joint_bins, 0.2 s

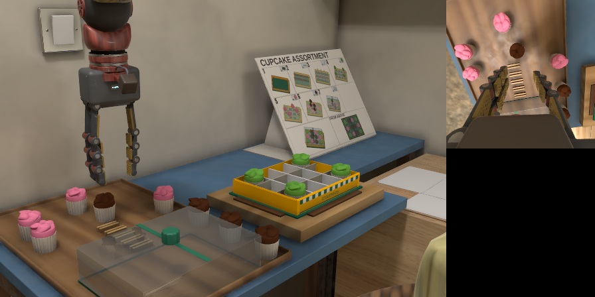R joints 38 39 23 64 0 51 -5, 607 -456 120, 3 -3 -100, -54 -84 1, 51. Torso joints 278. Camera 125 243 393, 35 -89 -28, -93 -36 0

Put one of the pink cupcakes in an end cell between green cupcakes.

116 138 122 117 129 138 140 99 128
